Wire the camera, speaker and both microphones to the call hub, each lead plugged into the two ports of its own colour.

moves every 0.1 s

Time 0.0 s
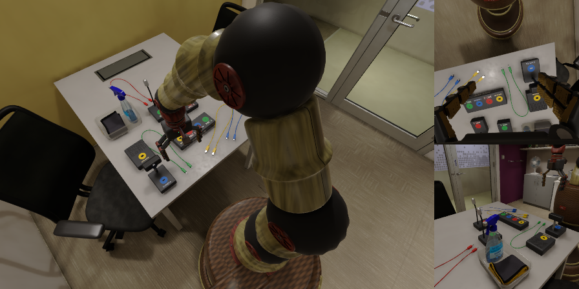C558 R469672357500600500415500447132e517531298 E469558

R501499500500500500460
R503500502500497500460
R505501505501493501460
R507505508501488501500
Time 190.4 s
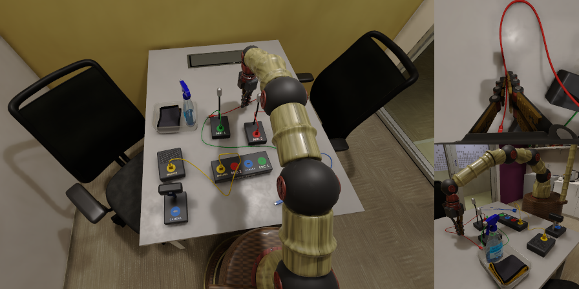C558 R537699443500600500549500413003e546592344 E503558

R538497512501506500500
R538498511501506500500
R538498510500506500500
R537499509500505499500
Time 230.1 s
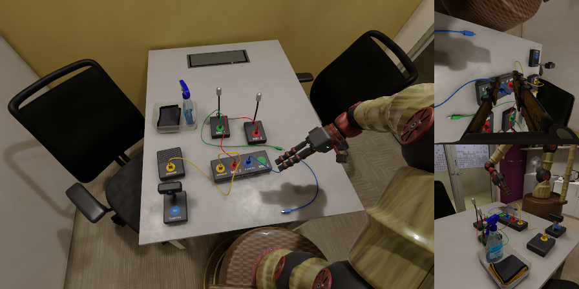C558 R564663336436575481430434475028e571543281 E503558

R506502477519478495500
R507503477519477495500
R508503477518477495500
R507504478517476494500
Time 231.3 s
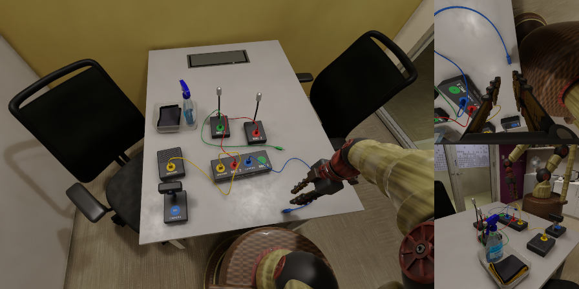C558 R574676311474596494503494400028e553539249 E503558

R509525485508480494500
R507527490505488496500
R504525493502495498500
R503518496501498499500
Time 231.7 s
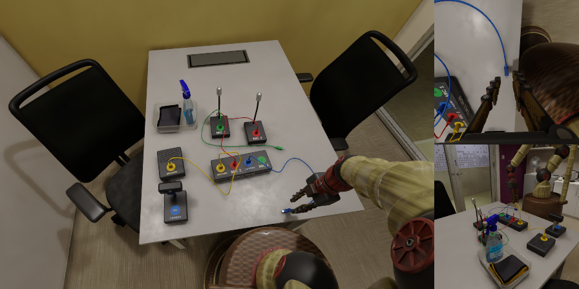C558 R577686308479598496518500402028e554542251 E503558

R502510498
hold
R500500499
hold
hold
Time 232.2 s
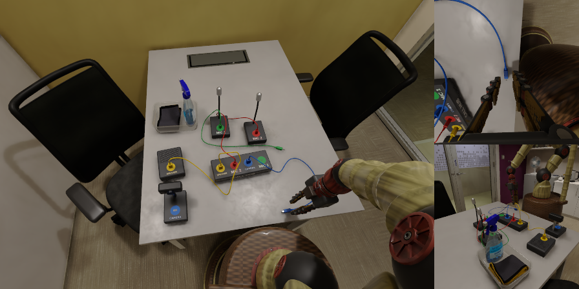C558 R577689307480598496519500402028e555543252 E503558

hold
hold
hold
R501499500
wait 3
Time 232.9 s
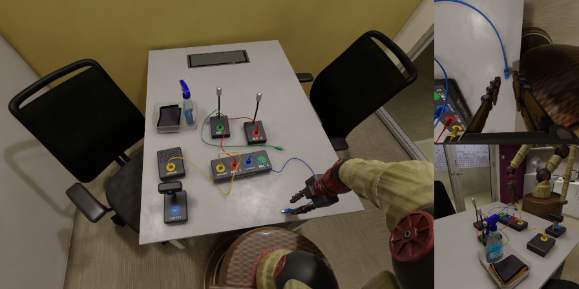C558 R577689307480598496518500402028e555543252 E503558

R500505499
R500512499
R499521499499499501500
R499525500
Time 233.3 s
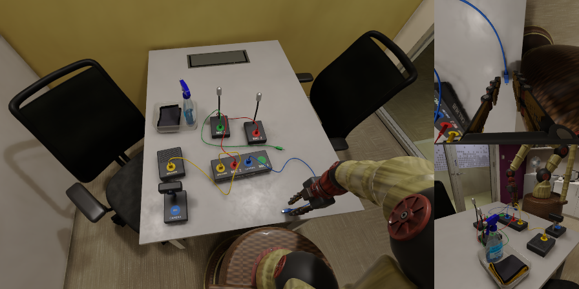C558 R577696308479598495519499402028e558544257 E503558

R499522500500499500500
R500515499
R500508498
R500504499
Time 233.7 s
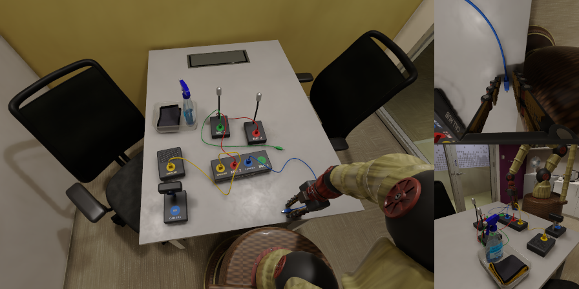C558 R577703307479598495520499402028e561548262 E503558

hold
hold
R500501500501500500472
hold
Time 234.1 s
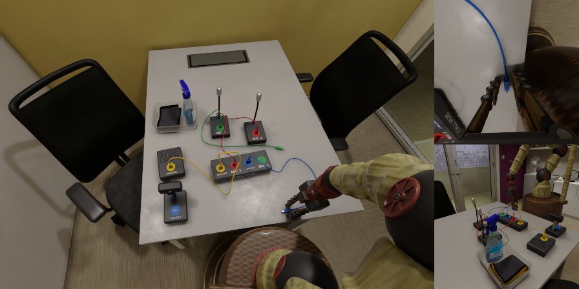C558 R577703308480598495520499402028e561548262 E503558

hold
hold
hold
hold
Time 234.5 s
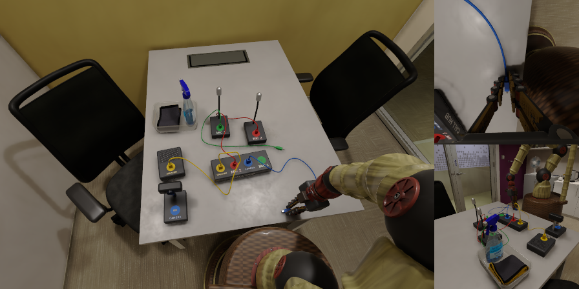C558 R577703308480598495520499402012e561548262 E503558

R500500499
hold
hold
hold
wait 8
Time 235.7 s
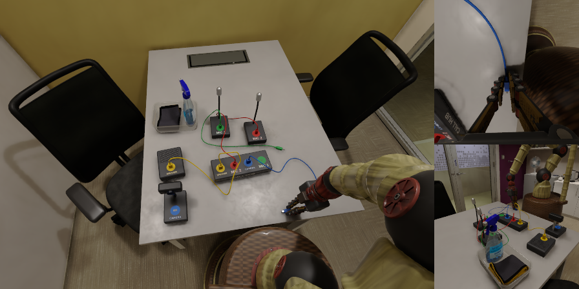C558 R577703307480598496520500402011e561548262 E503558

R500489499
R499477499
R498463497
R497453495499500500500
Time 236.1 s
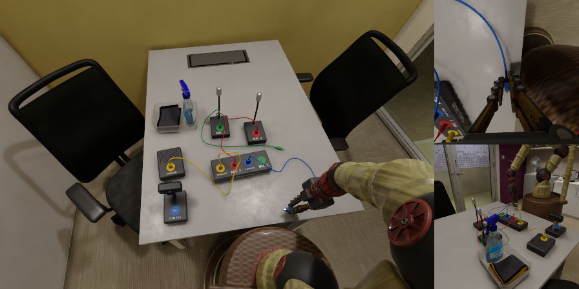C558 R576694307480598497520501402011e557544255 E503558

R494444493498500501500
R490440491497499502500
R487439489495498502500
R483440487492498502500
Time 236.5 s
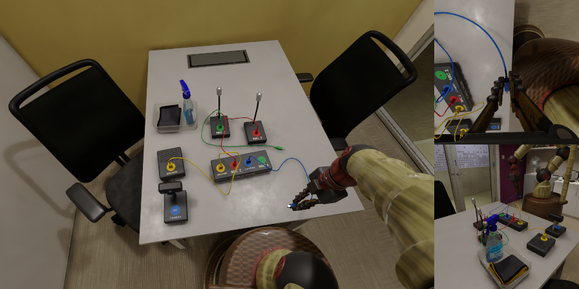C558 R571667303479598492521497402011e546538238 E503558

R478442485490498502500
R473444484487498501500
R467448483484497499500e507496481
R462453483483496497500e515498489
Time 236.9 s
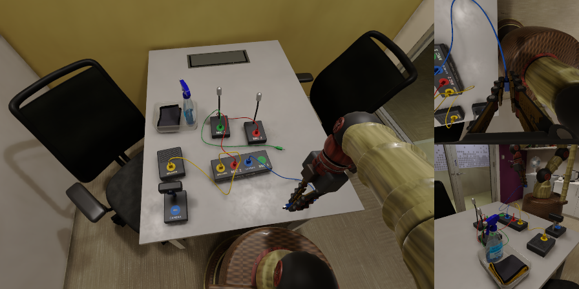C558 R559644296482595473524478406011e545535225 E503558

R459462484483496495500
R458470486484496493500
R457478487485496492500
R456484489487497490500
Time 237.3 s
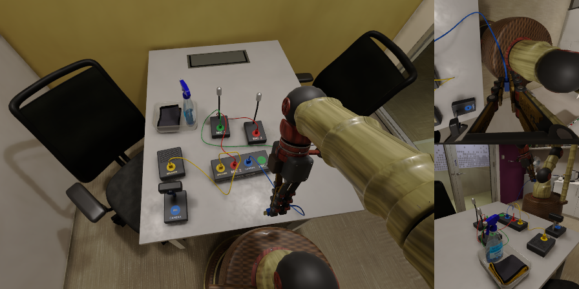C558 R540633290497588453526455414011e554533226 E503558

R456489490488497489500
R455495491490496487500
R453500492492496485500
R452505494493496484500
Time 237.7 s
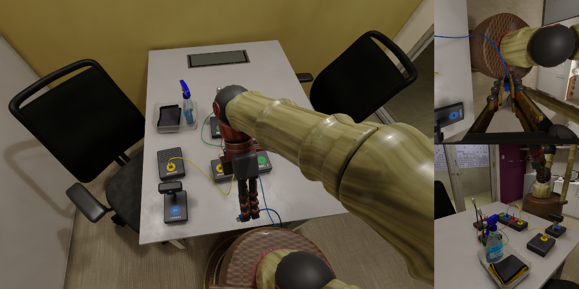C558 R520632287520580443519439423011e555531243 E503558

R451509496495496483500
R452513497497495481500
R454517498499494481500
R456520500501494481500
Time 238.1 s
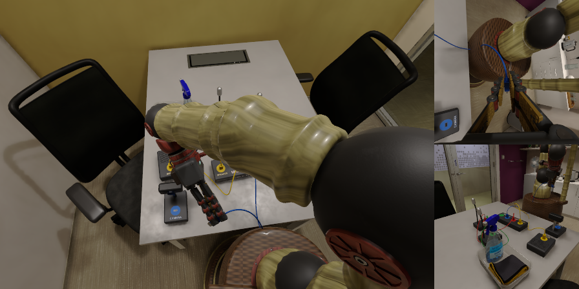C558 R503637286543570443509433426011e537533263 E503558

R458523501504494480500
R459526503506493480500
R460528505508492480500
R462530507511491479500
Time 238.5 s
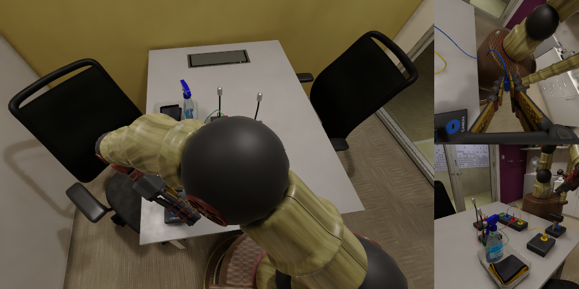C558 R483649288571555456497440420011e510545275 E503558

R464533508514490479500
R466535510517488480500
R469535511520487481500
R474534512522487482500
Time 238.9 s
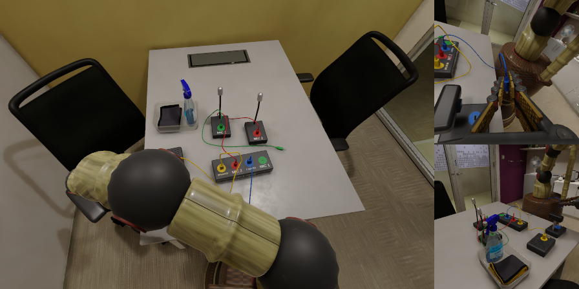C558 R469664292591538482497464407011e483564276 E503558

R478534514523486484500
R482533515522486487500
R485532515520487490500
R490528514515490494500
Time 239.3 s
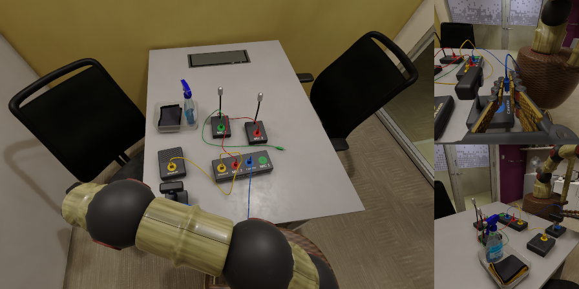C558 R462678299597523509510493401011e467585273 E503558

R494525513511493497500
R497518510506496499500
R500511505
R501505501
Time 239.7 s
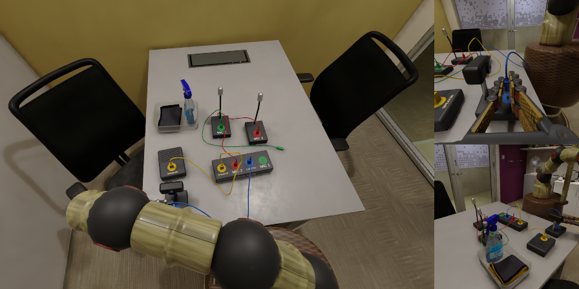C558 R460685303597520515515500401011e463593273 E503558

hold
hold
hold
R501504499500501500500
R502509499
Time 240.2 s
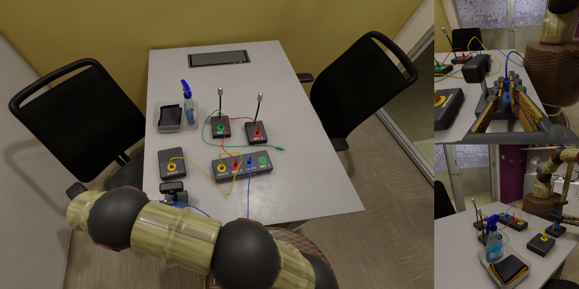C558 R460686303597520514515500401011e462595274 E503558

R503511499
R502508499500501500500
R502505499
R502502499
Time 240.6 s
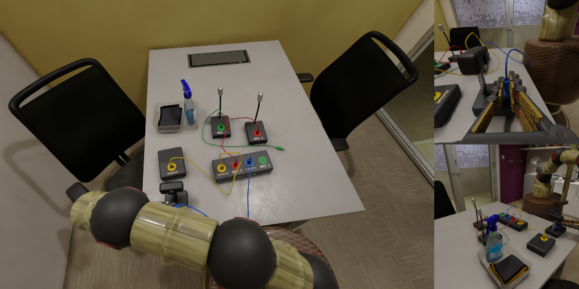C558 R461690303597520513513500401011e461598274 E503558

R502501499
R502502499
R502505499
R501507499
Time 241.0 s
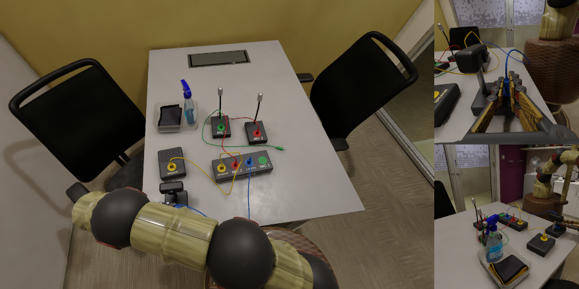C558 R461692303597519513513500401011e461599275 E503558

R501507499
hold
hold
hold
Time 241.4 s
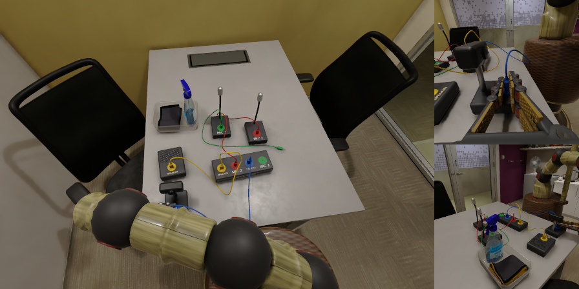C558 R461693303597519513513500401011e460601275 E503558

hold
R502505500500500502500
R501509500500500504500
hold
hold
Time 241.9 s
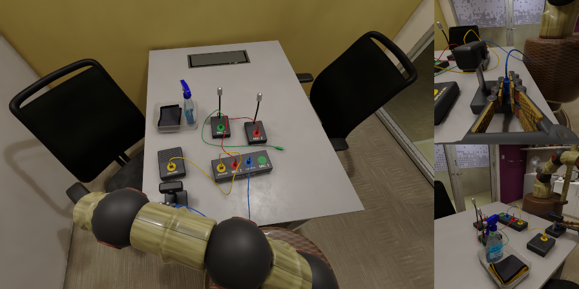C558 R460693303597520513513500401011e459601276 E503558

R501504500500499502500
R501500499500499501500
R500497499
R500496499501500501500
